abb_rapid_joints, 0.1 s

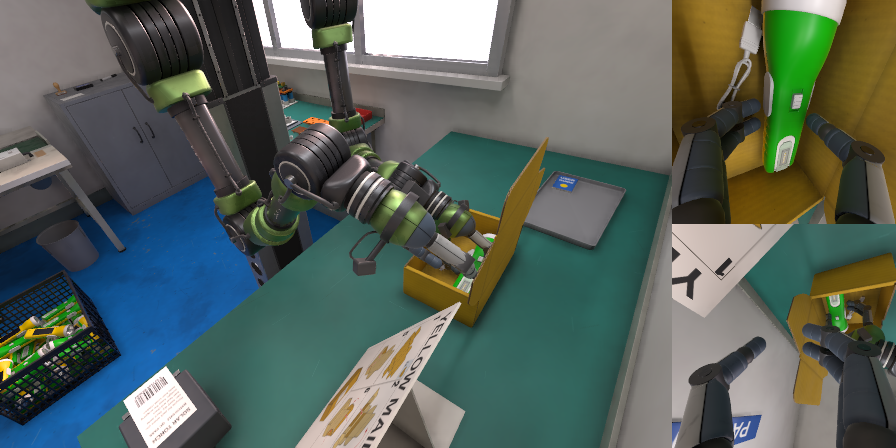R joints 3 14 125 10 -73 -150, 625 -162 258, 45 46 -77, -88 35 -31, 40, tips 0 -29 145, 12 28 146, -12 28 146. L joints -28 0 104 -41 -46 -137, 591 49 42, 49 2 -87, 87 4 49, 50, tips 0 34 145, 12 -34 147, -12 -34 147. Torso joints 585. Base. Camera 745 -477 602, -57 52 -63, 74 66 -12
T_ROB_R: MoveAbsJ [2.8,14.2,125.2,10.2,-72.8,-149.7], vmax, fine, tool0;
T_ROB_R: g_MoveTo 39.9;
T_ROB_R: Set_thumb [0.0,-28.9,145.1];
T_ROB_R: Set_index [11.5,28.2,146.3];
T_ROB_R: Set_middle [-11.5,28.1,146.4];
T_ROB_L: MoveAbsJ [-27.8,0.4,104.2,-40.7,-45.8,-137.4], vmax, fine, tool0;
T_ROB_L: g_MoveTo 50.2;
T_ROB_L: Set_thumb [0.0,33.6,144.8];
T_ROB_L: Set_index [11.5,-33.8,146.9];
T_ROB_L: Set_middle [-11.5,-33.5,146.7];
Set_torso [585.3];
Set_base [0.0,0.0,0.0];

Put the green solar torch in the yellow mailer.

T_ROB_R: MoveAbsJ [2.8,14.3,125.2,10.1,-72.9,-149.7], vmax, fine, tool0;
T_ROB_R: Set_thumb [0.0,-28.3,145.3];
T_ROB_R: Set_index [11.5,28.3,146.3];
T_ROB_R: Set_middle [-11.5,29.1,146.1];
T_ROB_L: MoveAbsJ [-28.1,0.0,108.1,-39.0,-48.8,-140.1], vmax, fine, tool0;
T_ROB_L: g_MoveTo 73.2;
T_ROB_L: Set_thumb [0.0,48.2,145.3];
T_ROB_L: Set_index [11.5,-47.0,146.9];
T_ROB_L: Set_middle [-11.5,-47.2,146.7];
